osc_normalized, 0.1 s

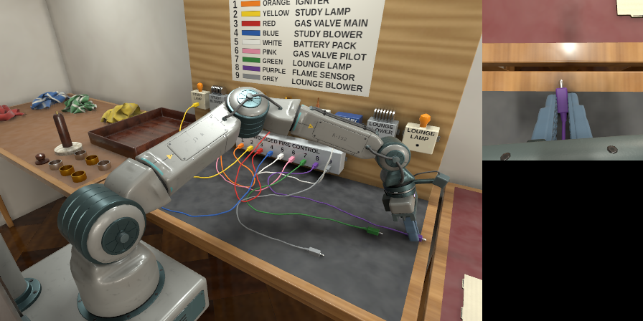R 577 -457 15, 3 -41 -91, -100 -8 0, 12. Base. Camera -131 -440 528, 72 52 -46, 57 -82 -3

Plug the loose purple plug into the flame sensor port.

[0.008, 0.029, 0.081, -0.009, 0.010, 0.041, 1.00, 0.000, 0.000, 0.000]
